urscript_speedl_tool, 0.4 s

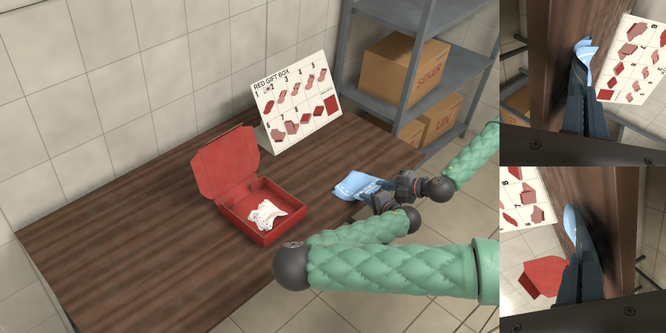R 467 1162 1172, -78 37 50, 25 92 -28, 2. L 395 1162 1107, -43 37 82, -26 -93 28, 2. Base. Camera 1214, 0 68 74, 100 0 0

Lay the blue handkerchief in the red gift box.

speedl(in_tool([-0.006, -0.067, -0.007, -0.48, 0.01, 0.11]), a=5) # right
rq_move(255) # right
speedl(in_tool([0.003, 0.067, -0.005, 0.49, 0.00, -0.13]), a=5) # left
rq_move(255) # left
set_base([0.000, 0.000, 0.000])
